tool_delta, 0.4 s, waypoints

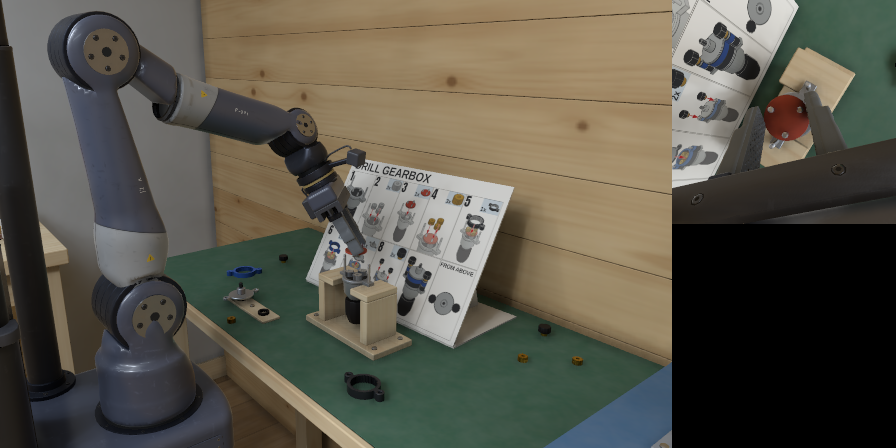R 34 321 981, 49 87 -6, -13 0 -99, 37. Base. Camera 492, 0 28 96, 100 1 0

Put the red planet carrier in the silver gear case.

R489500520500500500464 B500500500
